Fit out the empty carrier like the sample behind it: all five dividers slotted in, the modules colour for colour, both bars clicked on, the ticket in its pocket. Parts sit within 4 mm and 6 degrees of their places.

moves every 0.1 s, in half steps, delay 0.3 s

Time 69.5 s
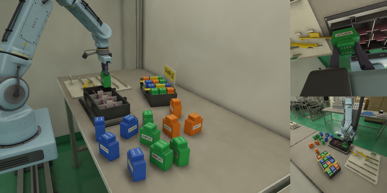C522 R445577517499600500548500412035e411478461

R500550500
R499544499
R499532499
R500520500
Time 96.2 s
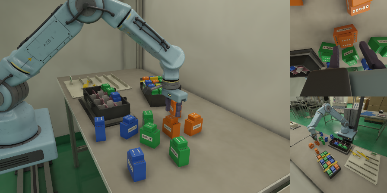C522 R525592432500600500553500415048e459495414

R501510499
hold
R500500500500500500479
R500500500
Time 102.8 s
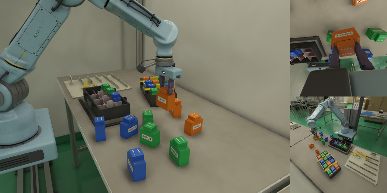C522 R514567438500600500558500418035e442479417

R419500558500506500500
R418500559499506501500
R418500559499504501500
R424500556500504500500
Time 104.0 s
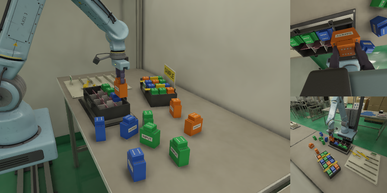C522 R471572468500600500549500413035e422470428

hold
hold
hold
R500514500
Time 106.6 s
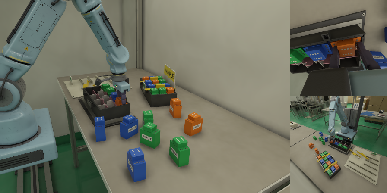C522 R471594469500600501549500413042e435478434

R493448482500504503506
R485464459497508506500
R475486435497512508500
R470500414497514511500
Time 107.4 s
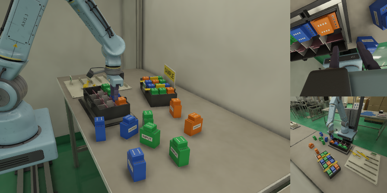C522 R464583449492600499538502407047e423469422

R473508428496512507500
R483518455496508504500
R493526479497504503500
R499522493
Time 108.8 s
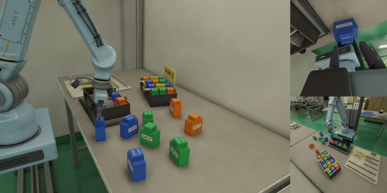C522 R456589426484599496525500403048e424469415

R500520497
R501508499
hold
R500500500
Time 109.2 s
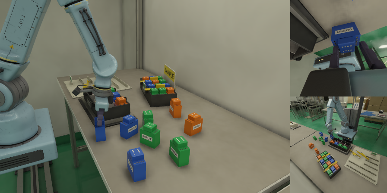C522 R456597426483598497525501403048e431473416

R500500500500500500479
hold
R500500500
hold
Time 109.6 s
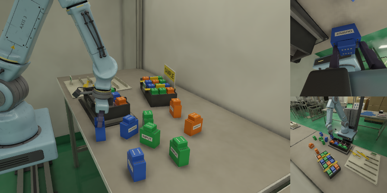C522 R457597425483598497525501403045e432473416

hold
hold
hold
hold
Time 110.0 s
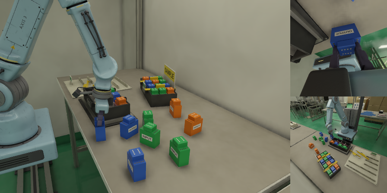C522 R457597425483598496525501403035e432473416

R500482500
R500460500
R499438499
R500420500
R499406504
R497406514499498501500
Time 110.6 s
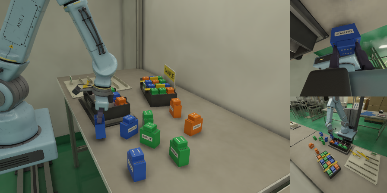C522 R457591425483598497524501403035e424469415

R490426544499496501500
R483448574500494500500
R479476589500492500500
R477492599500490500500
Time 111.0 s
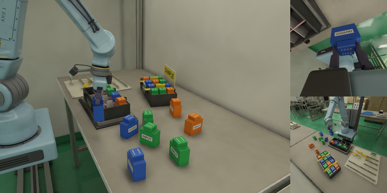C522 R456571428483598496525500403035e407463415

R476500603501490501500
R476500603503492500500
R476500600501492499500
R476500600500492500500
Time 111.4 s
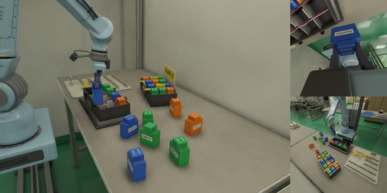C522 R451566448483598494532500405035e406463420

R476500600500492500500
R476500600500490500500
R476500600501490499500
R477500599503492500500
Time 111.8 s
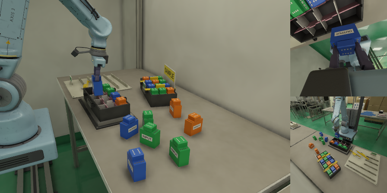C522 R445566470484598494537500407035e411466427

R477498599501492501500
R479500595500492500500e530526550
R479504586500492500500
R483508568500494500500
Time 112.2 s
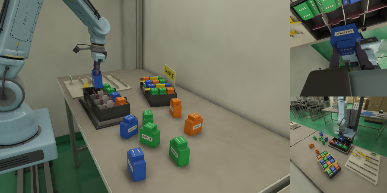C522 R440566492484599493544501410035e417470438

R489518542
R496526518
R500520506
R500510503
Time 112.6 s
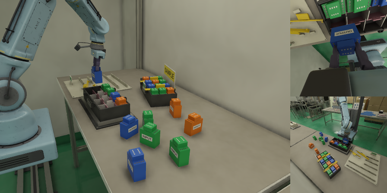C522 R435568510485598492549500413035e421475448

R500504500
hold
hold
R500500500
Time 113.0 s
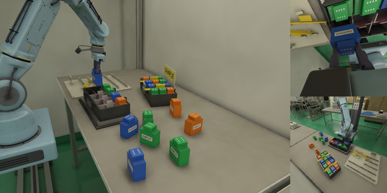C522 R435572511485598492548500413035e422477450

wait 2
R500512500
R497526500503500500500
R499532501
R500532500
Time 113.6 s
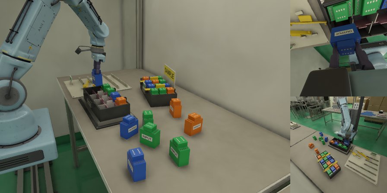C522 R435573511485598492548500413035e423477450

R500536500
R500542500
R500546500
R500548500
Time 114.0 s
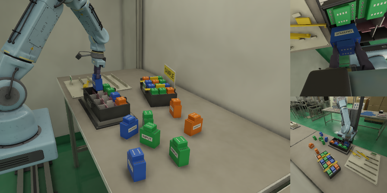C522 R435581511485599493548501412035e425480453

R500542500
R500530500
R500516500
R500508500
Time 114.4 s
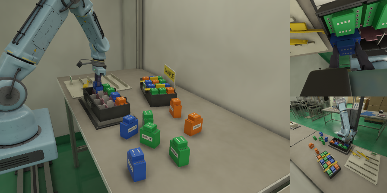C522 R435591511485599493548501413035e429484457

hold
hold
hold
R499500499500500500510
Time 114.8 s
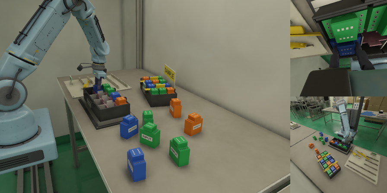C522 R435594511485599493548501412035e429485459

R500500500500500500507
hold
hold
hold
hold
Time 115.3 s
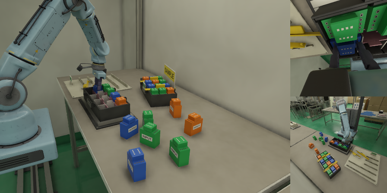C522 R435593511485599493548501412045e429485458

hold
hold
R500484500
R500466500
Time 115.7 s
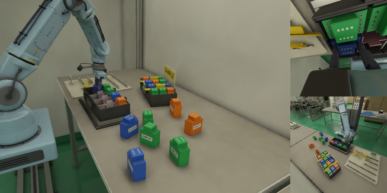C522 R435594511485599493548501412042e429485458

R507452496500502500500
R518448487499506499506
R541464473497514497500
R561486459496522496500
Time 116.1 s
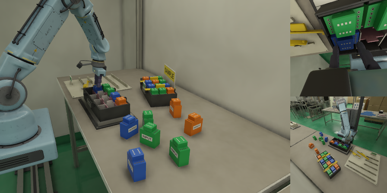C522 R435587511485599493548501412042e427482455

R579500449494526494500
R586500442494530492500
R589500439494530492500
R591500438496530493500e527504473
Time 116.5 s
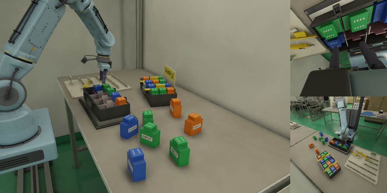C522 R448582503487599492534497406048e428479450

R591502441497530492500e528506475
R592500439496532490500e527508479
R591500441496532490500
R591500441497530492500
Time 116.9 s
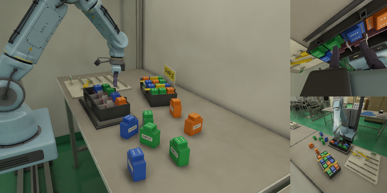C522 R468583490491599492511493401048e433480444

R591500438497530492500
R591500438497530492500
R591500441497532492500
R589500442497532492500
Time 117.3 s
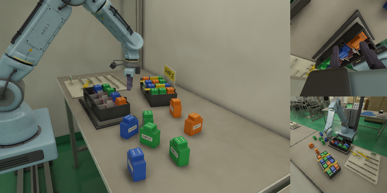C522 R488582476496599491487490401048e439483440

R592500439499530490500
R592500439499530490500
R589502439499532490500
R589502439499532490500
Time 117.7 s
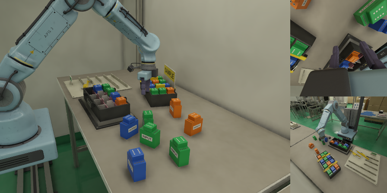C522 R509582463500599490463490408048e447488437

R592500439501530490500
R592500439501530490500
R591500438500530489500
R586500442501530490500
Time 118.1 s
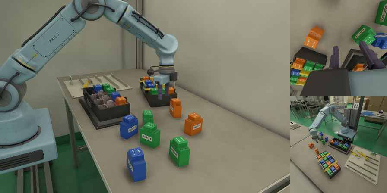C522 R529583450504599489442493419048e457496434

R576502449501526493500
R567510456501522493500
R542520475500514494500
R520528486
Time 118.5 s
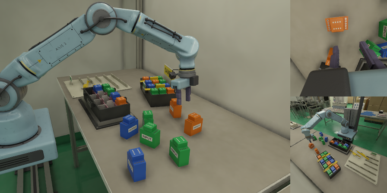C522 R548583437507599488425498434048e467508430

R506522497500502497500
R500512500
hold
hold
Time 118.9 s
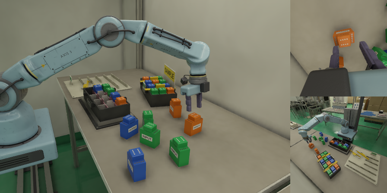C522 R554588434509599488420500439048e471515429

hold
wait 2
R503520503
R506538506500502503500
R503544506
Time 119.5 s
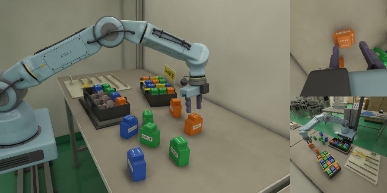C522 R554588434510599488420501440048e471515429

R499536501e506512494
R496520499
R500508497
hold
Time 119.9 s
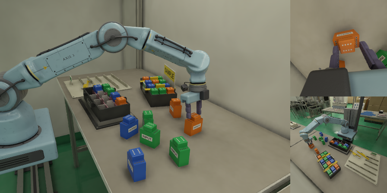C522 R554596435508599488420499440048e473520429

R500500500500500500479
hold
hold
hold
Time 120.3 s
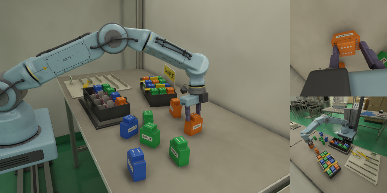C522 R554597434508599488420499440048e474520429

hold
hold
hold
hold
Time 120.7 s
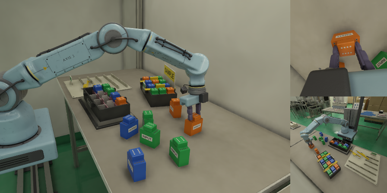C522 R554597434508599488420499440035e474520429

R500482500
R500460500500500500490
R499434499
R500416500
R494404503500498500500
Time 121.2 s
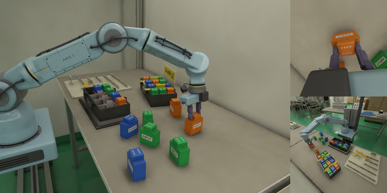C522 R554593434508599488420499440035e473518429

R486404508500494500500
R460422523500486500500
R433450538501476501500
R416474549501468504500
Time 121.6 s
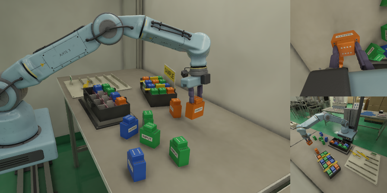C522 R553573435509599488421500438035e468510429

R409492551501466504500
R409500551500466503500
R408498552501466501500
R409498554501466501500
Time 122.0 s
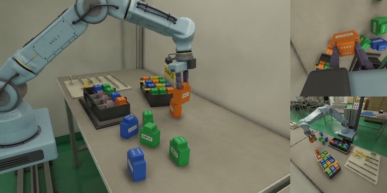C522 R536567445510599491437499423035e455492430

R409500551500466503500e445458496
R409500551500466503500
R411498549501466501500
R409498554501466501500
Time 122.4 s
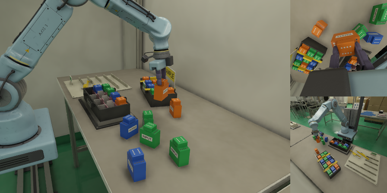C522 R515567456511599495459500409035e441481431

R408498552501466501500
R408500552500464500500
R409500551501466499500
R411498552501466499500
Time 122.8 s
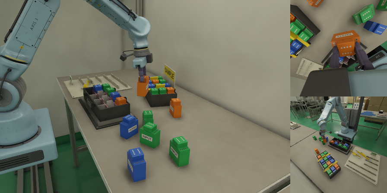C522 R495567467511599499485500401035e429474431

R411498552500466500500
R408500552500466500500
R409500551501466499500
R408498552501466499500
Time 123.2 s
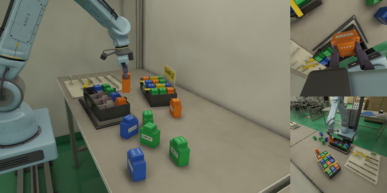C522 R474566479512599502512501401035e419469432

R414498549500468497500
R422504547500470497500
R435508537500476497500
R460518523501484499500
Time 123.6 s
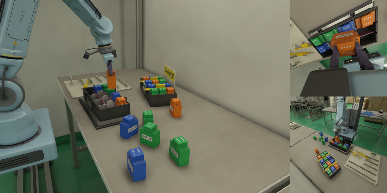C522 R454566490513599506537501407035e410467433

R480526511500492500500
R496520504
R499512501
hold
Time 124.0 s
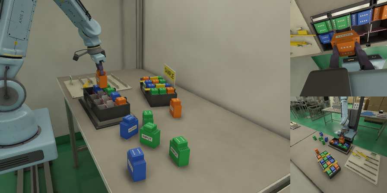C522 R445570495513599508548501412035e409467436

hold
hold
hold
R500500500
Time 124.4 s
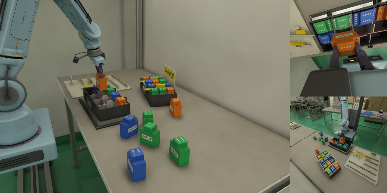C522 R444572495513599508548501412035e410467437

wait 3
R501512499
R500526497
R500532500
R500534500
R500538500
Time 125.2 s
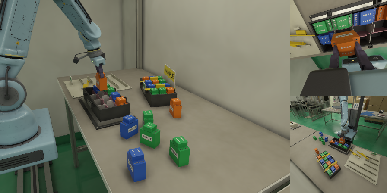C522 R444574495513599508548501412035e411468438

R500542500
R500546500
R499550499
R500542500
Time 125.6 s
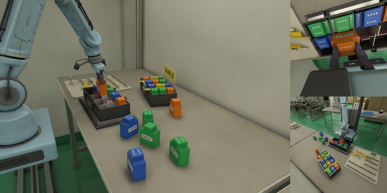C522 R444582495513599508548501412035e415471443

R499532501
R500518500
R500506500
hold
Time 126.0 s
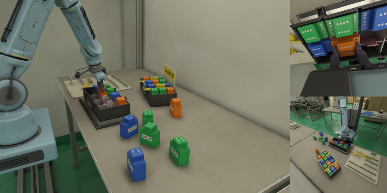C522 R444592495513599508548501412035e418475449

hold
R500502500500500500510
R500502500500500500507
hold
hold
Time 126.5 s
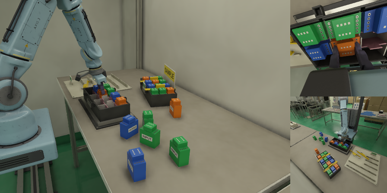C522 R444594495513599508548500412035e418475450

hold
hold
R500484500
R500468500
R501452496500498500500
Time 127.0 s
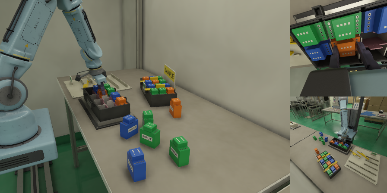C522 R444594495513599508548500412042e418475450

R509448489500498500506
R524464468499496501500
R538484445497492503500e518490453
R550496428497490503500e527494451
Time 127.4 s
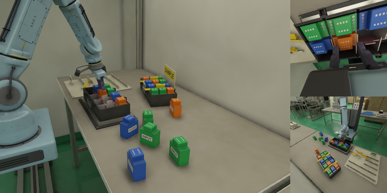C522 R445585494513599508549500413042e415471443

R555500419497490503500e524498451
R558502417496488504500
R560500415496488504500
R560500415497490503500
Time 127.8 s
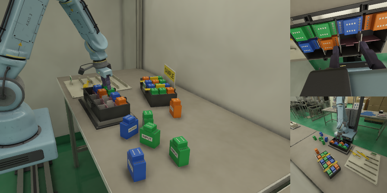C522 R456583479511599507555500417048e420470432

R558500417497490503500
R560502415496488504500
R561502414496488504500
R561500414496488501500
